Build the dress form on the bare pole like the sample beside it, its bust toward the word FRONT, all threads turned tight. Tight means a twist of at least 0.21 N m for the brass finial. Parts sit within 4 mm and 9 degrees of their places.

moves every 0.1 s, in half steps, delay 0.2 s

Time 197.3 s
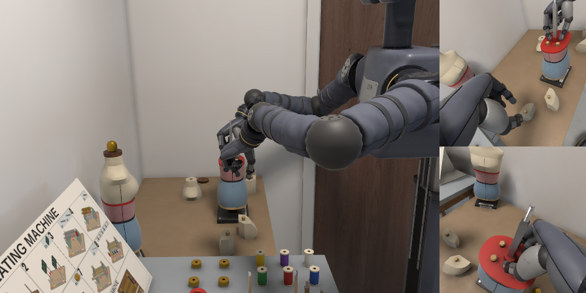C517 R505613597506591459401502489011t515528625i515563626m507545565r490542558l478541552e594587660 L512603527515597520580500441010t514471624i515434626m506456574r490460566l479461560e546552425

Rt500502500i500498500r500500501l500500501
Rt500499500i500501500r500500499l500500499
Rt500498500i500502500r500500499l500500499
Rt500497500i500503500
Rt500496500i500504500
Rt500493500i500508500m500500502r500498503l500500503
Ri500508499m500497505r500498506l500499503
Rt501497499i500507499m499499508r500499506
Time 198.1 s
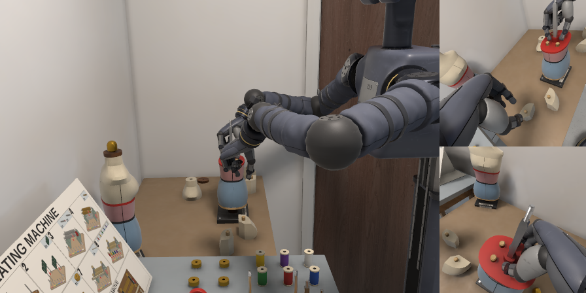C517 R505613597506591459401502489016t515524625i515567626m507545565r490542557l478541552e594587660 L512603527515597520580500441010t514471624i515434626m506456574r490460566l479461560e546552425

Rt501500500i500503500r500500504l501498503
Rt500502500i500499501m499501504r500500502l501499503
Rm500500502r500500502l501499503
Ri500497500r500500502
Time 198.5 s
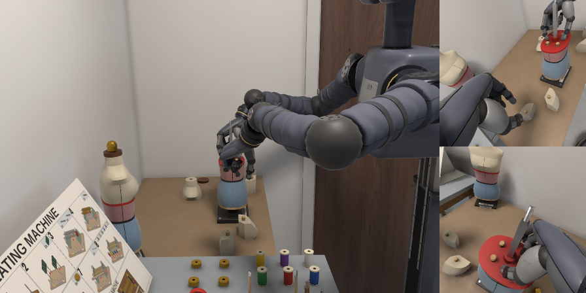C517 R505613597506591459401502489024t515520624i515574625m506544573r490540563l478539556e594587660 L512603527515597520580500441010t514471624i515434626m506456574r490460566l479461560e546552425

Rr500500502l500500502
Ri499497499
R500496502i499499500 L501500496
R499478508 L500500482
R498452516t500504500i500496500 L499500464
